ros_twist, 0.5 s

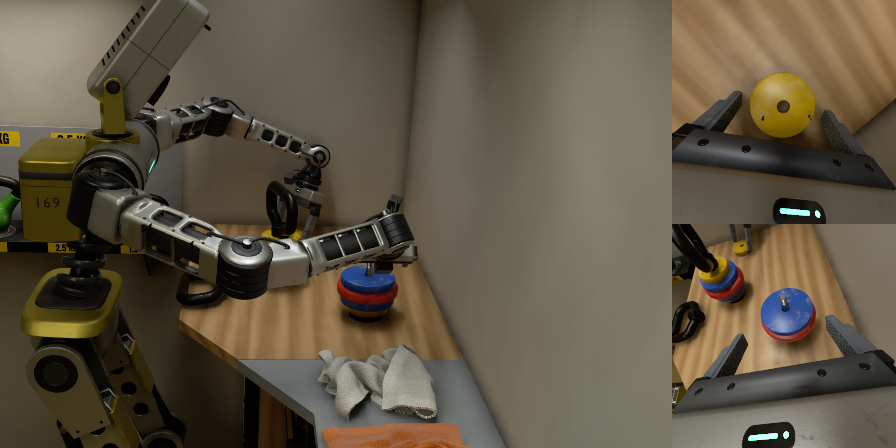R 563 -68 167, -1 81 -59, 100 2 0, 110. L 410 458 28, -30 -23 -93, -60 80 0, 110. Base. Camera 330 -1621 813, 9 94 -34, 100 -7 6

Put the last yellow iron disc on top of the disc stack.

right_twist: {linear: {x: 0.000, y: 0.000, z: 0.000}, angular: {x: 0.00, y: 0.00, z: 0.00}}
right_gripper: {position: 0.110}
left_twist: {linear: {x: -0.002, y: -0.002, z: -0.019}, angular: {x: 0.00, y: 0.00, z: 0.00}}
left_gripper: {position: 0.110}
cmd_vel: {linear: {x: 0.000, y: 0.000}, angular: {z: 0.000}}
